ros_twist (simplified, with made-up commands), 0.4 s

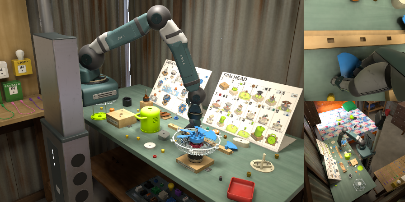R 343 -312 15, -45 44 -78, 55 -55 -63, 0, tips 45 33 123, 21 41 116, 5 40 64. Base. Camera -470 -1103 615, 58 74 -33, 79 -62 0

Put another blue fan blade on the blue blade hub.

twist: {linear: {x: 0.005, y: 0.002, z: 0.038}, angular: {x: 0.00, y: 0.00, z: 0.00}}
gripper: {position: 0.000}
thumb: {thumb_x: 0.000, thumb_y: 0.000, thumb_z: 0.000}
index: {index_x: 0.000, index_y: 0.000, index_z: 0.000}
middle: {middle_x: 0.000, middle_y: 0.000, middle_z: 0.000}
cmd_vel: {linear: {x: 0.000, y: 0.000}, angular: {z: 0.000}}
